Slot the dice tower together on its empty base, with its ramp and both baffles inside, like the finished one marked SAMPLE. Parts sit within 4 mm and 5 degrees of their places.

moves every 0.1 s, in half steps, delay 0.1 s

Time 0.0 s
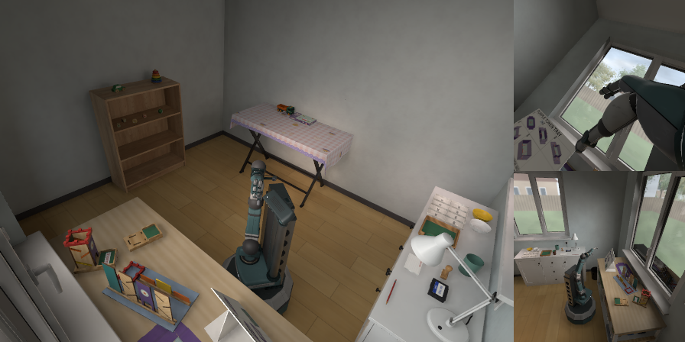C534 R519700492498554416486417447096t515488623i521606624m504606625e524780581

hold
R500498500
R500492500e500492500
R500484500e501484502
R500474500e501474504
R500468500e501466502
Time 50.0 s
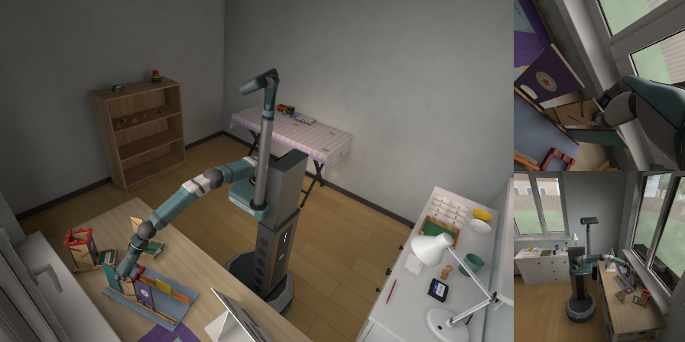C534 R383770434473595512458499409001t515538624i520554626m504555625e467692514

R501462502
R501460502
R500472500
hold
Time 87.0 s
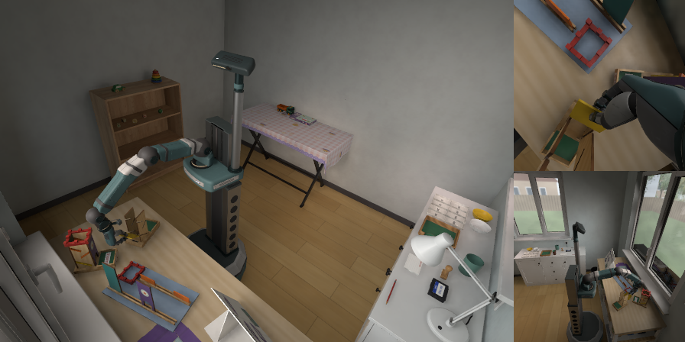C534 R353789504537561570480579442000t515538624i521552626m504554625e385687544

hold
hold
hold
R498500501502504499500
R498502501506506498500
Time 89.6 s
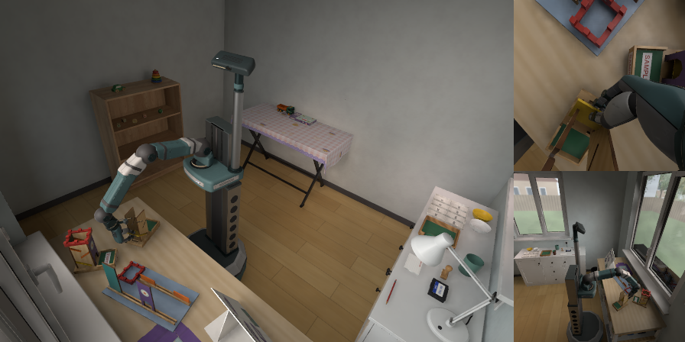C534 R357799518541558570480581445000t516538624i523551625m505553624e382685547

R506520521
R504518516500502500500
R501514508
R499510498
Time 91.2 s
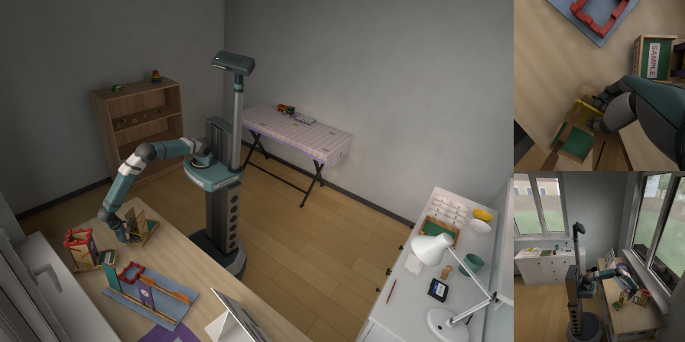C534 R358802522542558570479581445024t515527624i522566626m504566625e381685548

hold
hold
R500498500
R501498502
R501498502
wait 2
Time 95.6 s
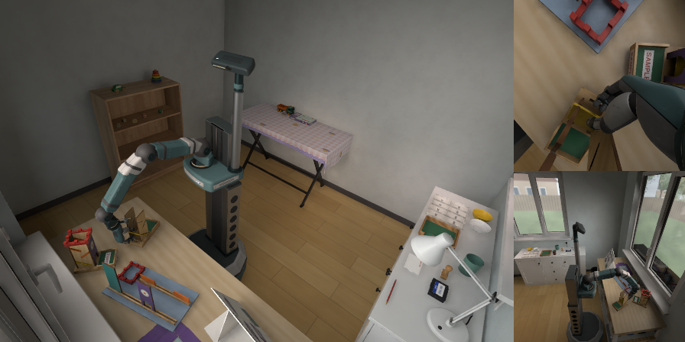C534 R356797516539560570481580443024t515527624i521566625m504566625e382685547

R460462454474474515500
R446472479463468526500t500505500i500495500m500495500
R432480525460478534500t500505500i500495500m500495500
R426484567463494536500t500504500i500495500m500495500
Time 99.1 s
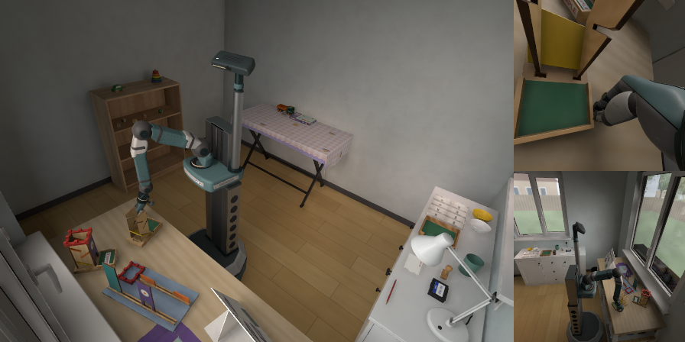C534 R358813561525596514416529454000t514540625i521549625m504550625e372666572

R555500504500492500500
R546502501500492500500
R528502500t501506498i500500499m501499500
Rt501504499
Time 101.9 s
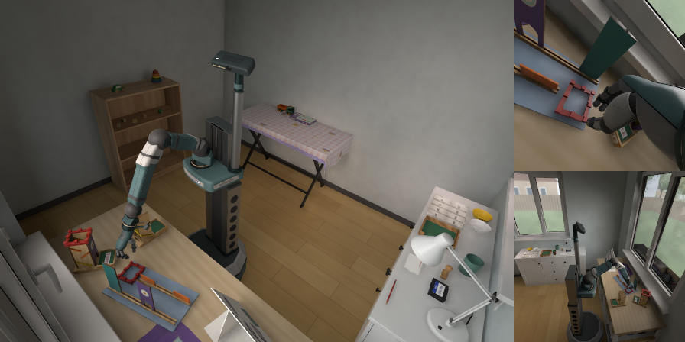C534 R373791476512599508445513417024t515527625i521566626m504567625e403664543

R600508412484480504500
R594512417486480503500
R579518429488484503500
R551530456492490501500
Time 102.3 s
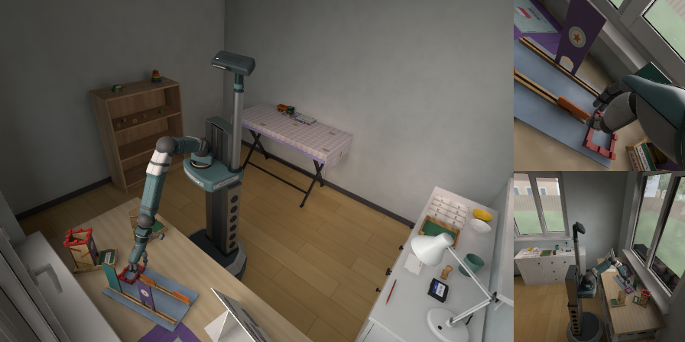C534 R392794459509600500457504410024t515527625i521566626m504567625e413669536

R523536482
R506526498
hold
hold
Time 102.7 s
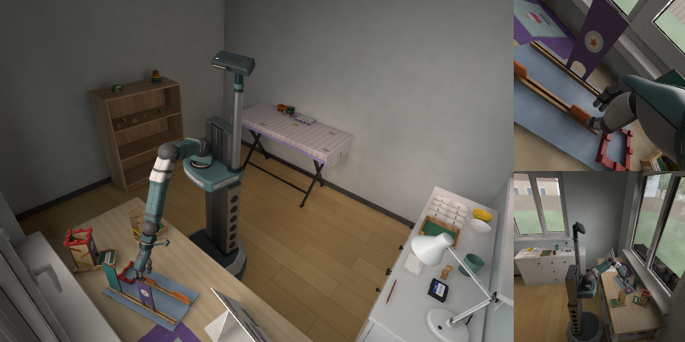C534 R394799457509600498458502409024t515527625i521566626m504567625e414674533

R500500500
R500504500
R500516500
R501530502
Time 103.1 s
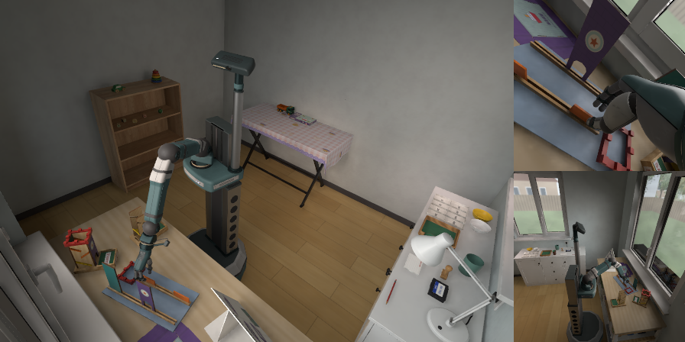C534 R395800457509600498458502409024t515527625i521566626m504567625e414675533

R501536502
R500534500
R499520498
hold
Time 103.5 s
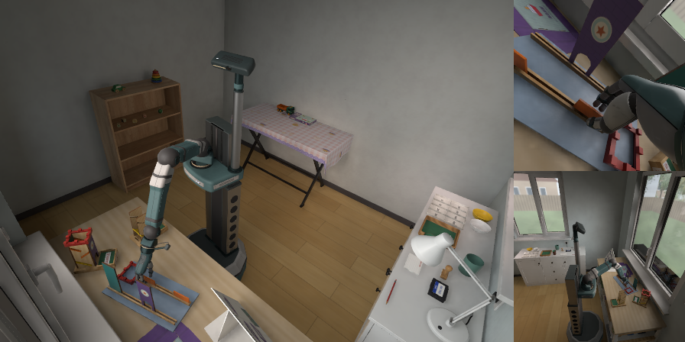C534 R395806457509600498458502409024t515527625i521566626m504567625e413680531

hold
Rt500507500i500494500m500495500
hold
Rt500507500i500493500m500495500
Rt500506500i500493500m500495500
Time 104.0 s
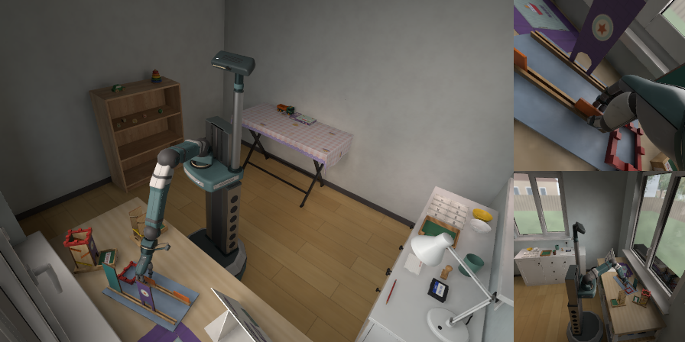C534 R395806457509600498458502409014t515533625i521561626m504562625e413680531

Rt500505500i500493500m500495500
Rt500505500i500493500m500495500
Rt500505500i500494499m500495500
Rt500501500i500498499m500495500
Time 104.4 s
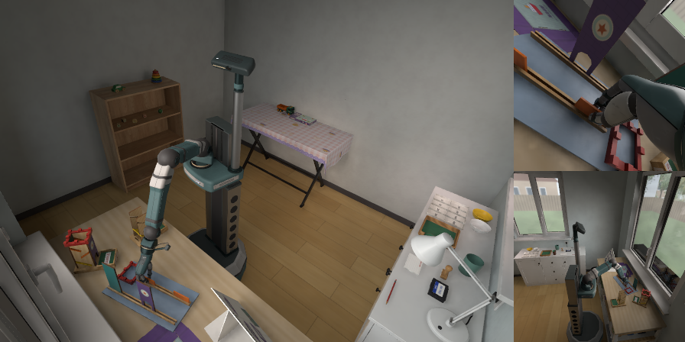C534 R395806457509600498458502409004t515537625i521555626m504557625e413680531

Rm500495500
Rt501510497i499493498m500499499
Rt501517495i499489497m500498498
Rt502521492i499487495m500497497
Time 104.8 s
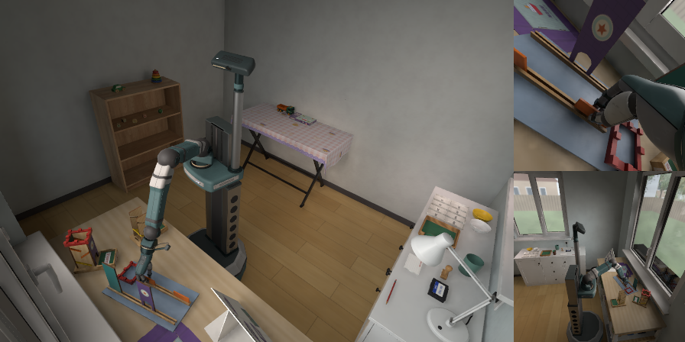C534 R395806457509600498458502409001t515538625i521553626m504554626e413680531

Rt502519493i499486495m501495497
hold
R501498502
R501488502i498486494
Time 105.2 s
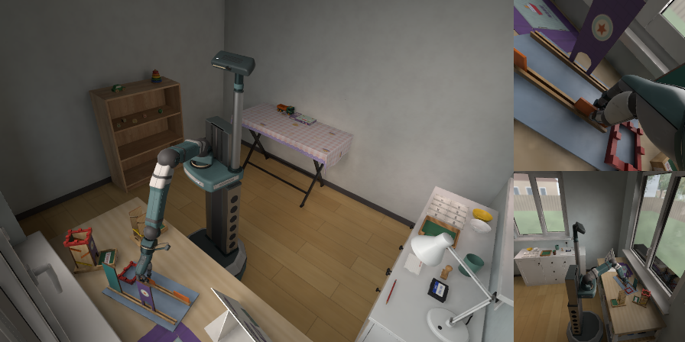C534 R395806457509600498458502409000t515539625i522553627m505555625e413680531

R500474500
R500462500
R500460500
R500472500
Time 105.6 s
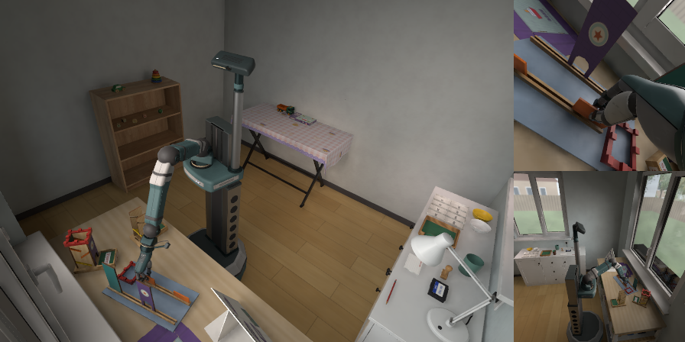C534 R395801457509600498458502409000t515539625i522553626m505555625e414674533

hold
hold
hold
R491484510506500500500
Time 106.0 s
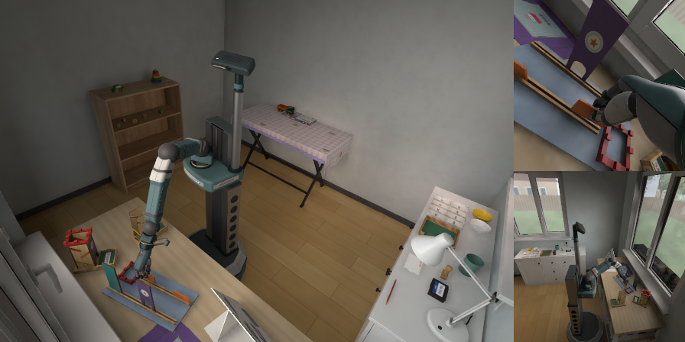C534 R395798457509600498458502409000t515539625i523553626m505555625e414673533

R479464522514502497500
R461442537524506495500
R446430554533508491500
R433430568539510489500
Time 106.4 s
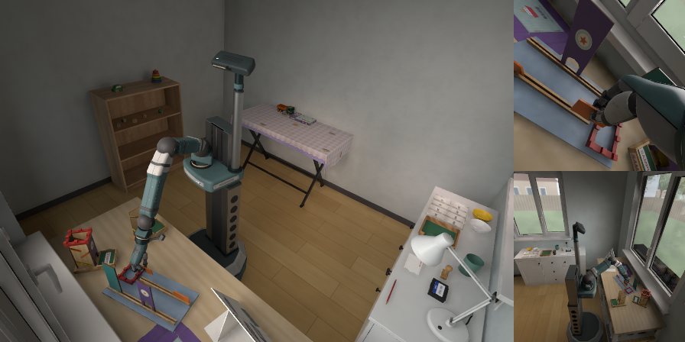C534 R388788465513598513456518412000t515539625i523553626m505555625e411665539

R422436579540512486500
R414448586541514484500
R411456590539516480500
R411464594540518477500
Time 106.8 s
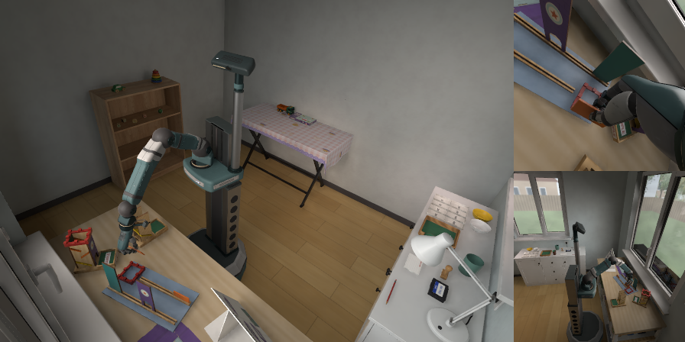C534 R372777482526589537451545425000t515539625i523552626m505555625e402660546

R410466599538520476500
R415466599537522474500
R422466596534522473500
R441470584529518475500
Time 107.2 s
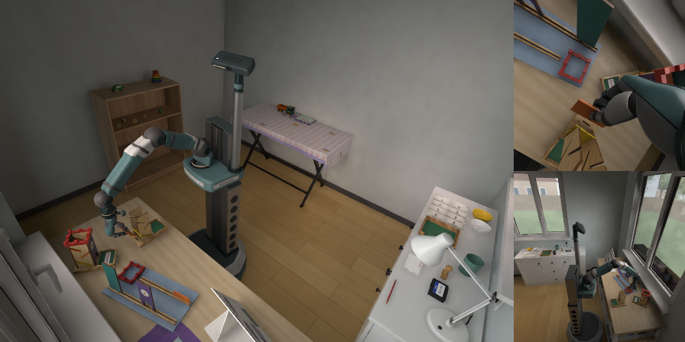C534 R355769503547571552452570448000t515539625i523552626m505555625e390665551

R465480568522514480500t503519493
R492498549514508488500
R510512530
R512512514
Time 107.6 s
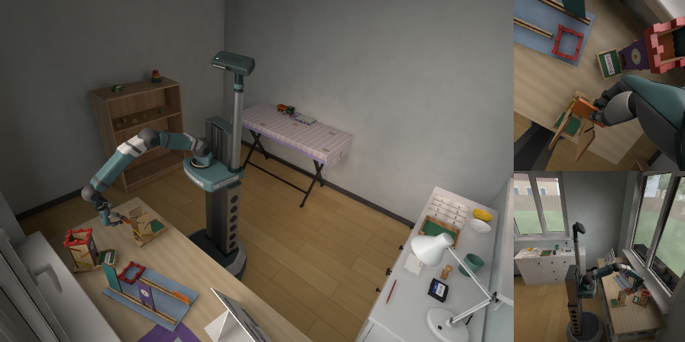C534 R351767514557560556456580459000t515539625i523553626m505555625e385667554

hold
hold
hold
hold
R502502499502500499500
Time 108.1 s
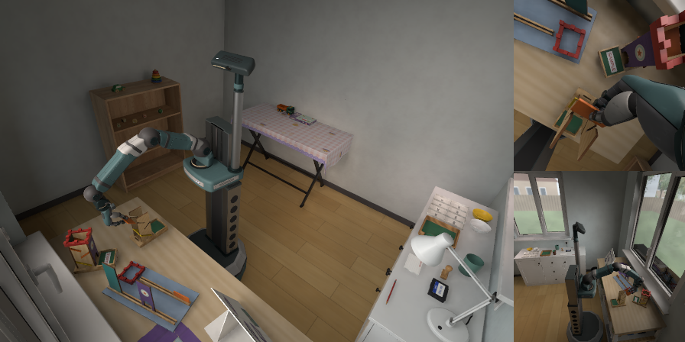C534 R353768515557560556456580459000t515539625i523553626m505555625e385666554

R503504501503500497500
R504506505
R506508509
R509508511
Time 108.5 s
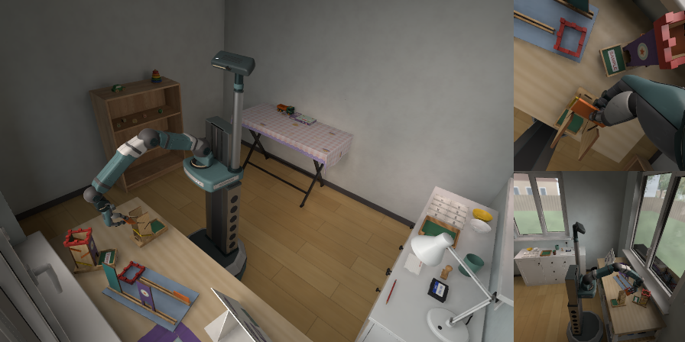C534 R353769515558559557457581460000t515539625i523553626m505555625e385667554

R509508511
R508508510
R506508509
hold
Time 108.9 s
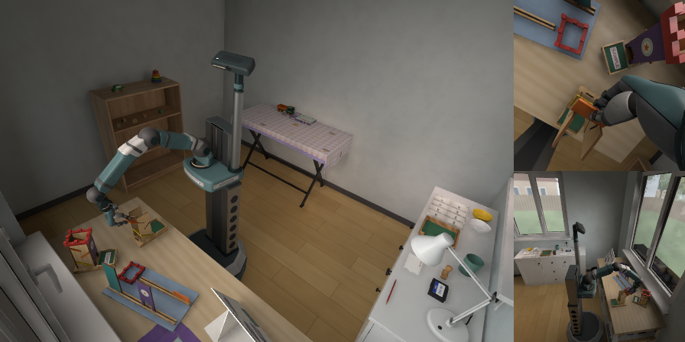C534 R355771518558559557457581460000t515539625i523553626m505555625e385666555

R501502504t504519493
hold
hold
R507506506500498500500
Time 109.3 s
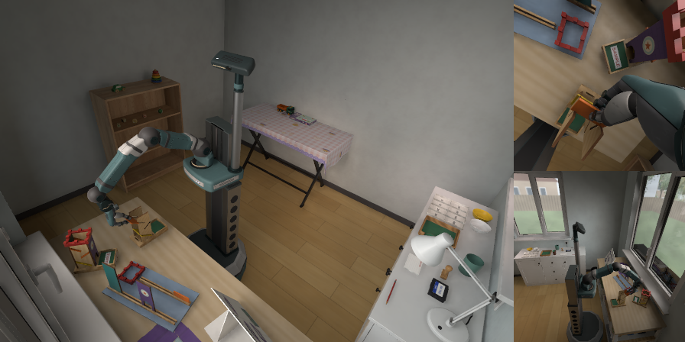C534 R355771518558559557457581460000t516539625i523553626m505555625e385666555

R512512513499496498500
R514516518
R515518520
R515518520
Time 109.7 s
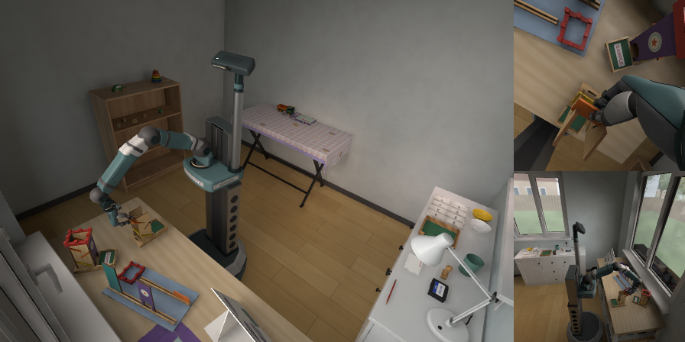C534 R358773521557558558459581459000t516539625i523553626m505555625e386665555

R515518520
R514518518
R512518514
R509516511
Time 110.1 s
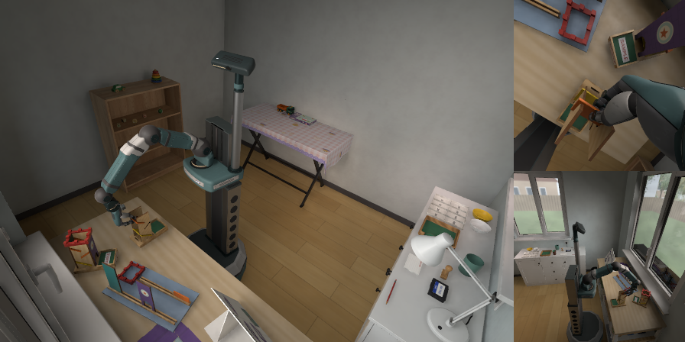C534 R360777524557558557459581459000t516538625i522552626m505554625e386664556

R508516510
R503514503
R500512500i498489495m500497499
R500504500
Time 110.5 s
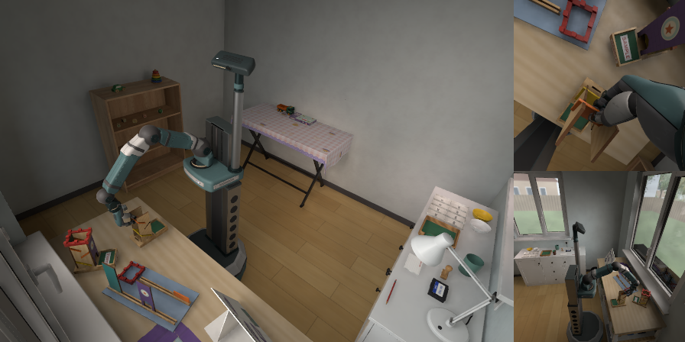C534 R361778525557558557459581459000t516536626i522550625m505552624e386664556

R500498500t503517495i498494498m500499500
R500498500t501506499i499498500m500499500
Rt500498500i500500499m500501500
Rt500496500i501503500m500502499
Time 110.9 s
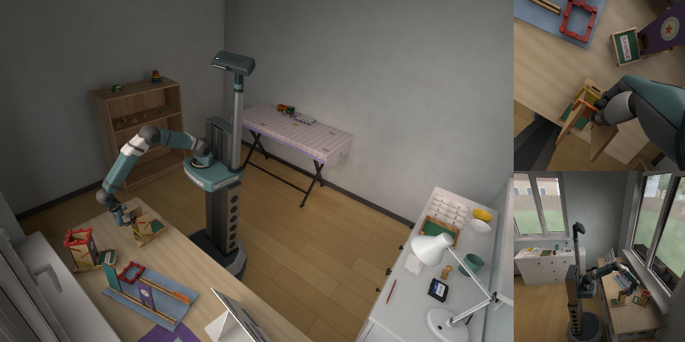C534 R361777525557558558459581459002t516536626i522552626m505554625e386664556

Rt500495499i501505499m500505499
Rt500489499i501517499m500512501
Rt500492499i499514498
Rt500496499i499511500
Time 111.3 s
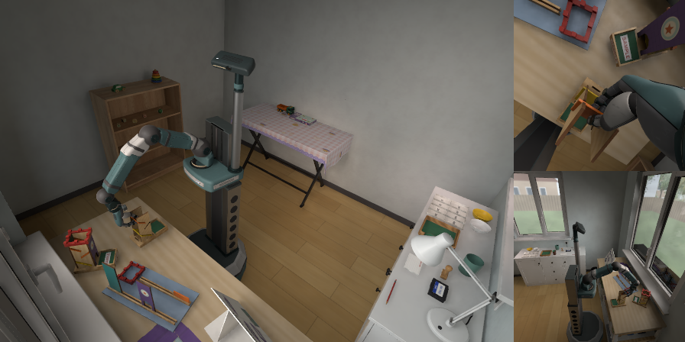C534 R361778525557558557459581459022t515526625i522563625m505564625e386664556

hold
Rt500501500i500501501m499501500
hold
Rt500501500
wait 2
R490488487
R480474471
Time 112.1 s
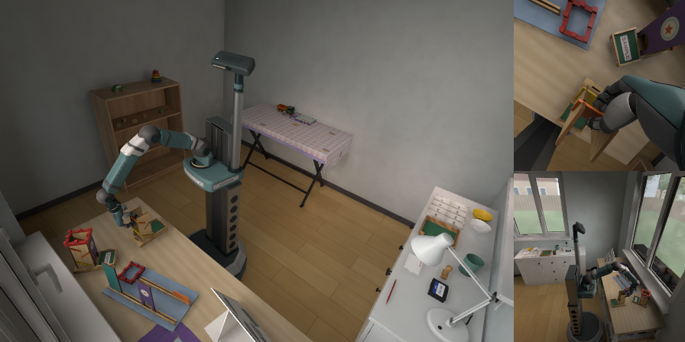C534 R360777525557558557459581459024t516527624i522567626m504566625e386664556

R473466448497498503500
R473468429494494507500
R499486406489492511500
R527508390483490518500
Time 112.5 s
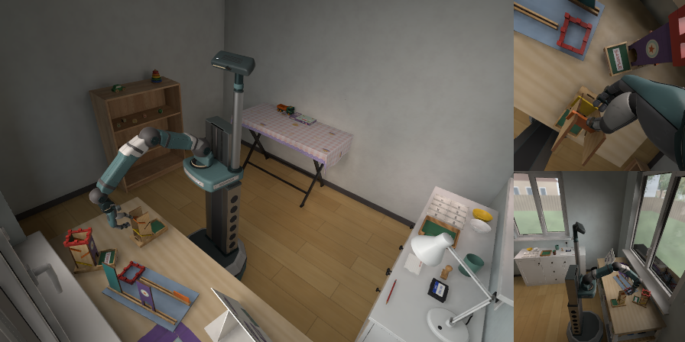C534 R355771512554562557457579455024t515527624i521567626m504566625e387667551

R553518386479488522500
R567522393474488521500
R577522402471490520500
R586524409469492519500
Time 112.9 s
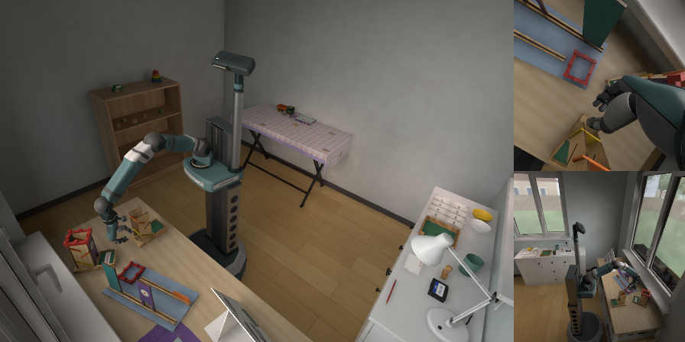C534 R366776489540577550452564441024t515527624i522567626m504566625e398667544

R596524416468492517500
R603524424467492513500
R607524429466494512500
R610524432467494509500
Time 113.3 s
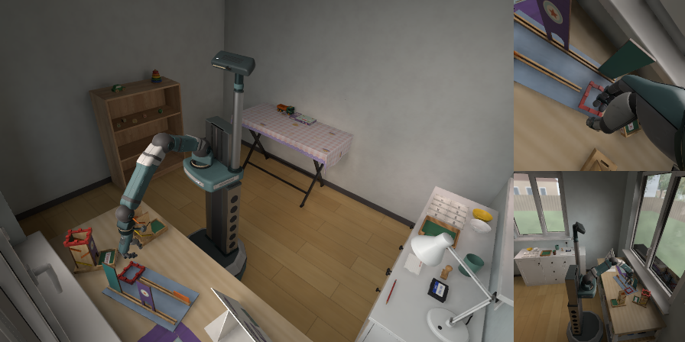C534 R385781472528590534450544425024t515527624i522567626m504566625e410664540

R614524435466494507500
R615526437467494503500
R613524437468494500500
R612522435470494499500
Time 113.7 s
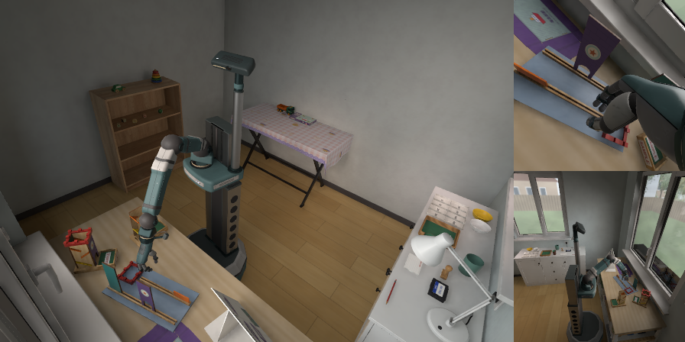C534 R408786457524596514452524415024t516527624i522567626m504566625e421666535

R611522434469494497500
R609524432470494495500
R599526436476494494500
R585530444481494495500
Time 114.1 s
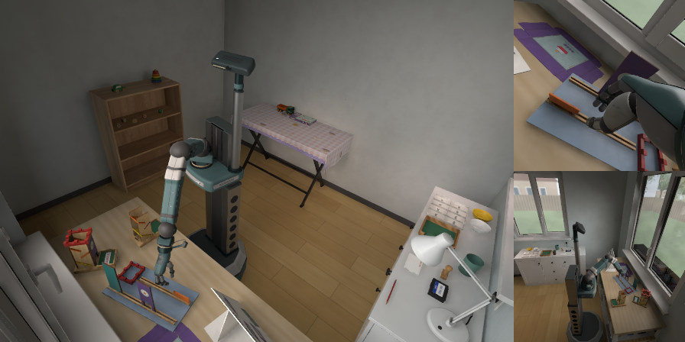C534 R430791443526596495457507410024t516527624i522567626m504566625e431673530

R555536465488496496500
R523540487493500499500
R504528499
hold
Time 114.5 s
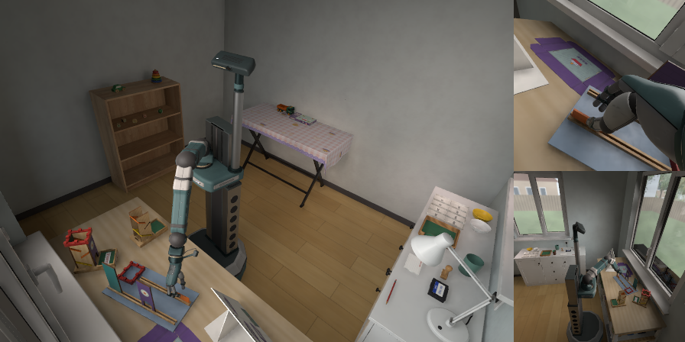C534 R439798437528595489459502409024t516527624i522567626m504566625e435681527

R501500502
R501500502500500500500
R500502500
R500516500
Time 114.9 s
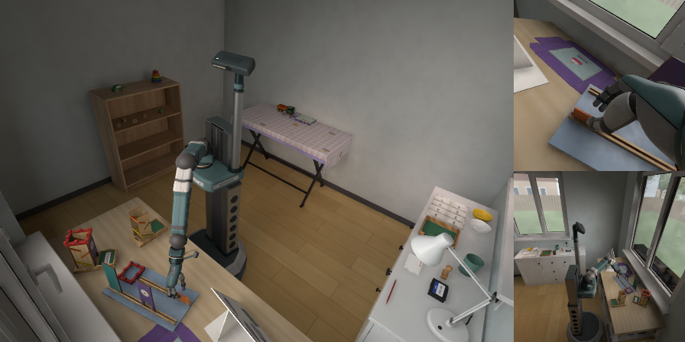C534 R439799437528595489459501409024t515527624i522567626m504566625e435681527

R502528499
R502536499
R500532500
R500518500
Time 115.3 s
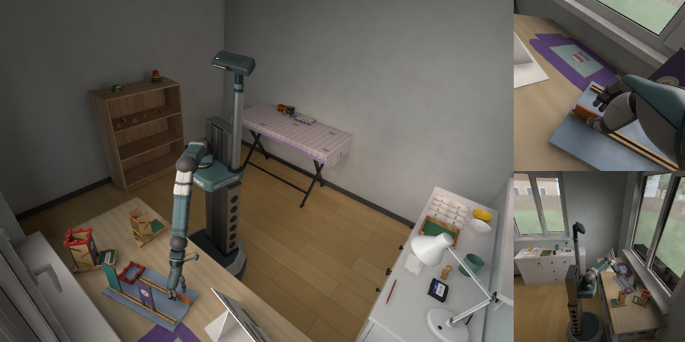C534 R439804436528595489459502409024t516527624i522567626m504566625e435687525

hold
R500500500
Rt500505500i500494500m500495500
hold
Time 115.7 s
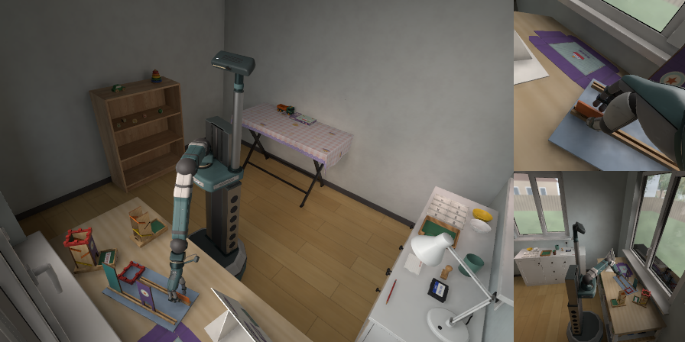C534 R439806436528595489459502409022t516528624i522566626m504565625e435687525

Rt500505500i500494500m500495500
Rt500504500i500493500m500495500
Rt499504500i500494500m500495500
Rt499504500i500493500m500495500
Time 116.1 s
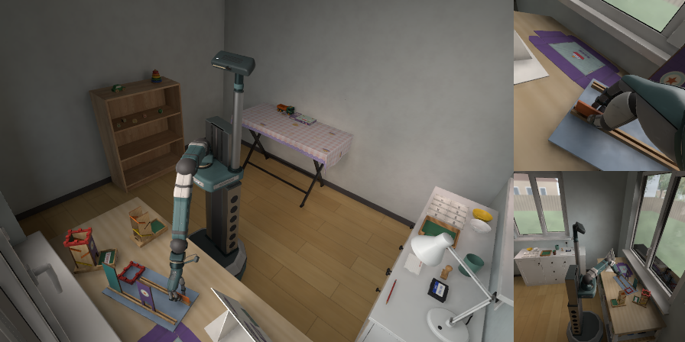C534 R439806436528595489459502409009t516534624i522557626m504559626e435687525

Rt500505500i500493499m500494500
Rt500505500m500494500
Rt500501499i499497499m500499499
Rt501507497i499495498m500499498
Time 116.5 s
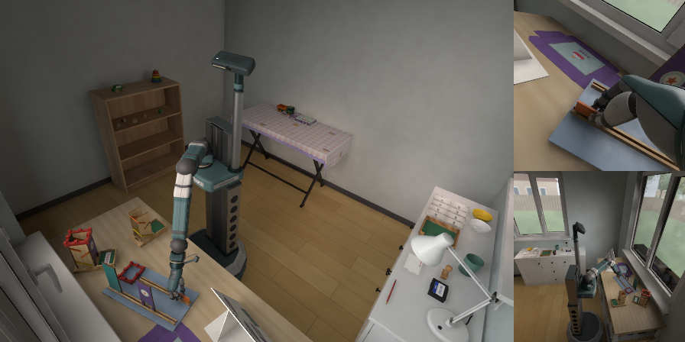C534 R439806436528595489459502409002t515536625i522553626m504554626e435687525

Rt501513495i499491497m501498498
Rt502517494i499489495m501496498
hold
Rt502515495i498489495
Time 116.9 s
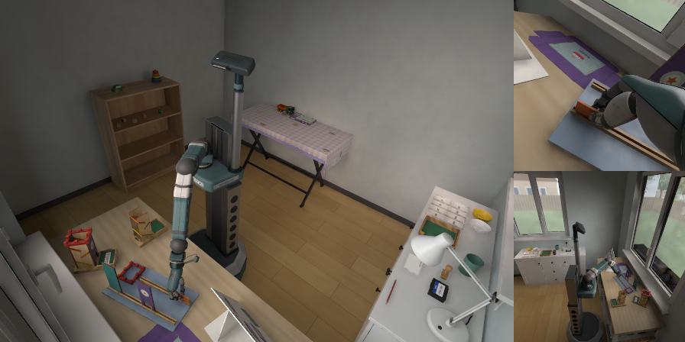C534 R439806436528595489459502409000t515538624i522552626m505554625e435687525

R500498500
R500486500
R500472500
R501462502
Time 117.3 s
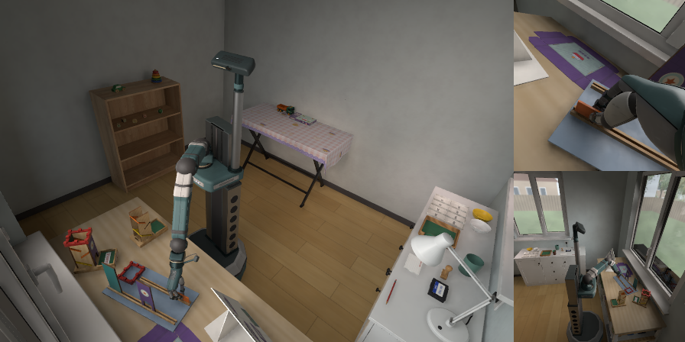C534 R439803436528595489459501409000t515538624i520553625m505554625e435685526

R499462503
R500472500
hold
hold
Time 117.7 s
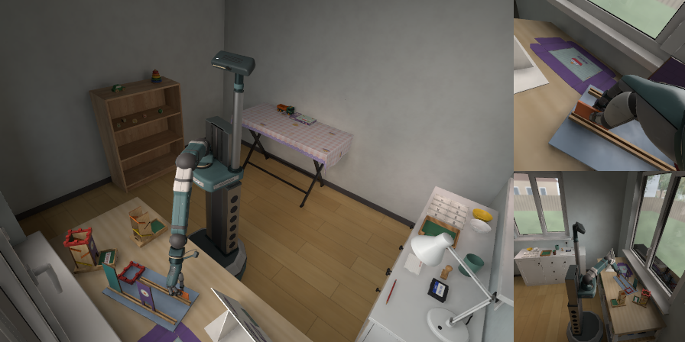C534 R439798437528595489459501409000t515538624i520552625m505554625e435681527

hold
R500488515
R498472533
R499454552
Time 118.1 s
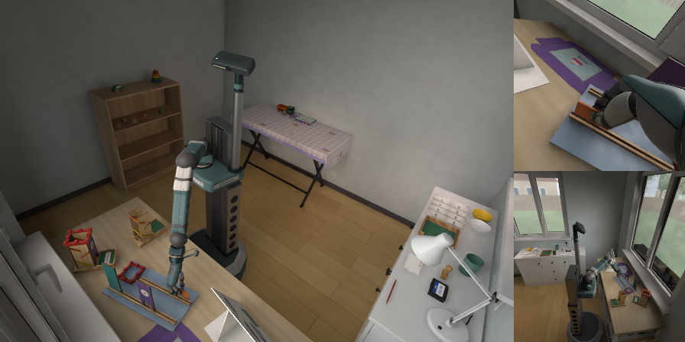C534 R439795440528595489459501409000t515538624i520552625m505554625e435677528

R500446565
R502452558
R501468540
R500484522
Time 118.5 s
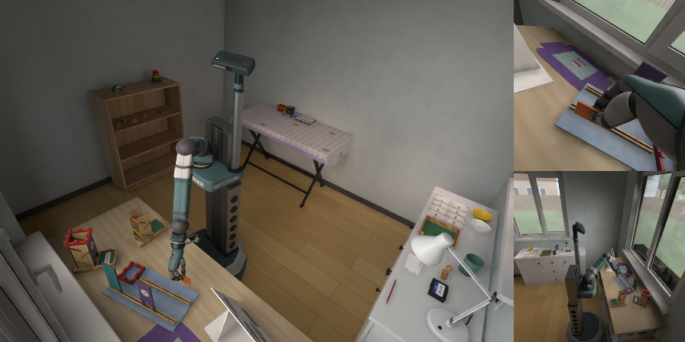C534 R439786451528595488459501409000t515538624i520552625m505554625e435664534

hold
hold
hold
B498500503
B490500510
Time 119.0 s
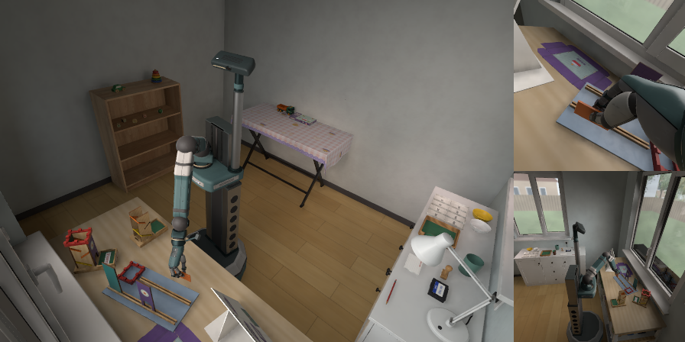C534 R439785452528595489459501409000t515538624i520552625m505554625e435663535

B478500522
R505498502 B466499534
B456498545
R503498501 B448498552
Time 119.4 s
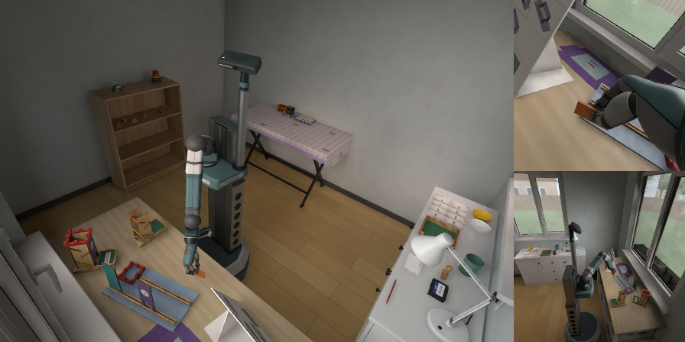C534 R464786460529595492467502406000t515538624i520552625m505554625e452663543

B441497558
B435496565
B431496569
R501498502 B430496568
